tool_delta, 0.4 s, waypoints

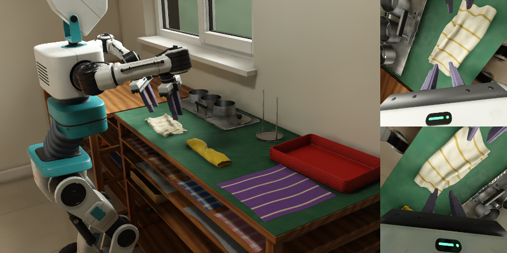R -89 631 1822, 17 98 11, 42 -17 89, 35. L -207 629 1946, 31 94 17, -38 29 -88, 34. Base. Camera 702, -2 35 94, 100 5 0

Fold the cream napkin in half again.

R505517504505504475504 L508516498499500474504 B500500500
